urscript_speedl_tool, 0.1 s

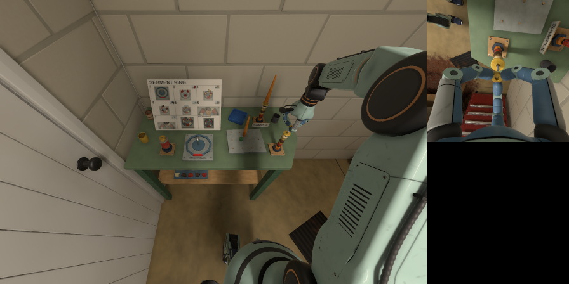R 365 510 446, -1 100 0, 39 0 92, 15, tips 0 -17 132, 13 7 132, -13 7 132. Base. Camera 713, 0 82 58, 100 0 0

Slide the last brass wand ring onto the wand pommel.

speedl(in_tool([-0.008, 0.000, 0.000, 0.00, 0.00, 0.00]), a=5)
rq_move(255)
set_thumb([0.000, 0.000, 0.000])
set_index([-0.010, 0.004, 0.005])
set_middle([0.000, 0.000, 0.000])
set_base([0.000, 0.000, 0.00])
